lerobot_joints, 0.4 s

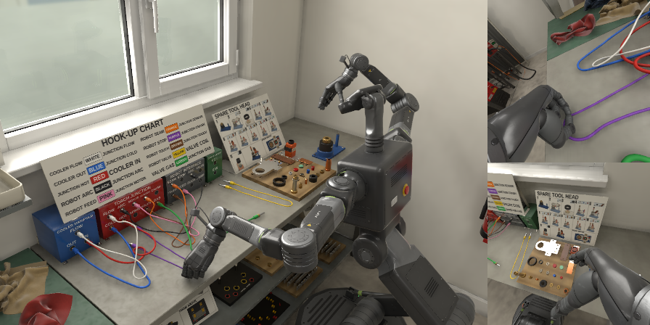R joints 143 72 -88 101 -58 95 -121, 394 -280 332, -27 55 -79, 94 -3 -34, 96, tips 15 -12 123, 21 106 124, 4 106 125, -13 107 122, -28 104 102. L joints 101 103 -100 110 -133 82 -64, 349 638 -4, 22 3 -97, 14 -99 0, 0, tips 18 -40 107, 19 -52 108, 7 -45 63, -10 -43 56, -22 -42 51. Torso joints 170. Base. Camera -438 1335 974, 56 -68 -47, -76 -65 2
{"right_j1.pos": 143.1, "right_j2.pos": 71.7, "right_j3.pos": -88.0, "right_j4.pos": 101.0, "right_j5.pos": -58.1, "right_j6.pos": 95.2, "right_j7.pos": -121.2, "right_grip.pos": 100, "right_thumb_x.pos": 15.0, "right_thumb_y.pos": -12.1, "right_thumb_z.pos": 123.1, "right_index_x.pos": 21.1, "right_index_y.pos": 105.7, "right_index_z.pos": 124.2, "right_middle_x.pos": 4.0, "right_middle_y.pos": 106.3, "right_middle_z.pos": 125.3, "right_ring_x.pos": -12.5, "right_ring_y.pos": 106.7, "right_ring_z.pos": 121.6, "right_little_x.pos": -28.1, "right_little_y.pos": 104.4, "right_little_z.pos": 102.2, "left_j1.pos": 100.6, "left_j2.pos": 103.0, "left_j3.pos": -100.4, "left_j4.pos": 110.4, "left_j5.pos": -133.1, "left_j6.pos": 81.9, "left_j7.pos": -63.8, "left_grip.pos": 0, "left_thumb_x.pos": 17.8, "left_thumb_y.pos": -39.6, "left_thumb_z.pos": 106.8, "left_index_x.pos": 19.1, "left_index_y.pos": -51.7, "left_index_z.pos": 108.5, "left_middle_x.pos": 6.6, "left_middle_y.pos": -44.7, "left_middle_z.pos": 62.8, "left_ring_x.pos": -10.2, "left_ring_y.pos": -43.2, "left_ring_z.pos": 55.9, "left_little_x.pos": -22.0, "left_little_y.pos": -41.8, "left_little_z.pos": 50.9, "t1.pos": 169.5, "forward.pos": 0.0, "left.pos": 0.0, "turn_left.pos": 0.0}

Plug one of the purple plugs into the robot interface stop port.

{"right_j1.pos": 143.1, "right_j2.pos": 71.7, "right_j3.pos": -88.0, "right_j4.pos": 101.0, "right_j5.pos": -58.2, "right_j6.pos": 95.2, "right_j7.pos": -121.2, "right_grip.pos": 100, "right_thumb_x.pos": 14.9, "right_thumb_y.pos": -12.0, "right_thumb_z.pos": 123.1, "right_index_x.pos": 21.1, "right_index_y.pos": 105.6, "right_index_z.pos": 124.3, "right_middle_x.pos": 3.9, "right_middle_y.pos": 106.3, "right_middle_z.pos": 125.3, "right_ring_x.pos": -12.6, "right_ring_y.pos": 106.7, "right_ring_z.pos": 121.6, "right_little_x.pos": -28.2, "right_little_y.pos": 104.3, "right_little_z.pos": 102.2, "left_j1.pos": 99.1, "left_j2.pos": 108.8, "left_j3.pos": -99.6, "left_j4.pos": 116.7, "left_j5.pos": -133.9, "left_j6.pos": 82.2, "left_j7.pos": -62.7, "left_grip.pos": 0, "left_thumb_x.pos": 22.2, "left_thumb_y.pos": -64.7, "left_thumb_z.pos": 85.6, "left_index_x.pos": 25.6, "left_index_y.pos": -27.8, "left_index_z.pos": 86.4, "left_middle_x.pos": 6.6, "left_middle_y.pos": -44.6, "left_middle_z.pos": 62.9, "left_ring_x.pos": -10.7, "left_ring_y.pos": -43.6, "left_ring_z.pos": 55.4, "left_little_x.pos": -21.4, "left_little_y.pos": -41.5, "left_little_z.pos": 51.4, "t1.pos": 169.4, "forward.pos": 0.1, "left.pos": 0.0, "turn_left.pos": 0.0}
